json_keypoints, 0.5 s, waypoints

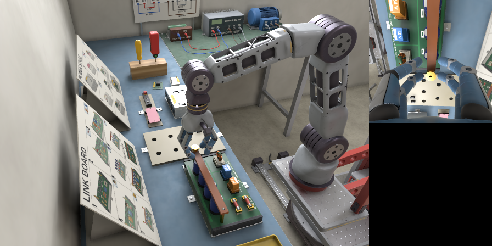R 811 -13 101, -1 7 -100, 100 6 0, 31, tips 18 -23 147, 18 23 147, -18 23 146, -18 -23 147. Base. Camera 1037 591 715, -23 -75 -62, -96 29 0
{"arm": {"points": [812.2, -21.7, 220.8, 786.0, -14.5, 101.2, 836.7, -11.6, 101.0], "thumb": [18.4, -23.4, 146.5], "index": [18.4, 23.3, 146.8], "middle": [-18.4, 22.8, 146.3], "ring": [-18.4, -23.2, 146.9]}, "base": [0.0, 0.0, 0.000]}

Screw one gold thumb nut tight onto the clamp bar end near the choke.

{"arm": {"points": [803.7, -27.8, 220.8, 786.5, -48.5, 101.1, 804.9, -1.2, 101.1], "thumb": [18.3, -23.0, 146.5], "index": [18.4, 23.0, 146.7], "middle": [-18.4, 23.1, 146.4], "ring": [-18.4, -22.0, 145.8]}, "base": [0.0, 0.3, 0.000]}
